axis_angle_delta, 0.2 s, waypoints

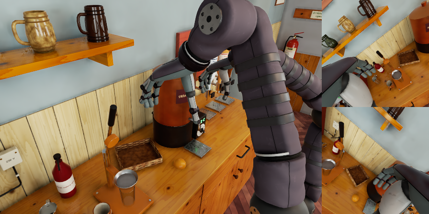R 442 -174 568, 0 -1 -100, 100 0 0, 76, tips 15 0 140, 21 90 141, 4 91 141, -12 91 136, -27 93 121. L 381 162 670, 0 0 -100, -100 0 0, 114, tips 15 24 137, 21 -109 141, 4 -109 140, -13 -110 136, -28 -111 118. Camera 97 535 953, 57 -65 -51, -75 -66 0

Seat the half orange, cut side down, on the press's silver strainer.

right position: 3.4 -0.9 -6.1; rotation: 0.63 -0.41 0.66 0.7; gripper: 8.1; thumb: 0.0 -0.6 -0.1; middle: 0.0 -0.1 0.0; ring: 0.0 0.0 0.0; little: 0.0 0.0 0.0
left position: 0.0 0.0 0.0
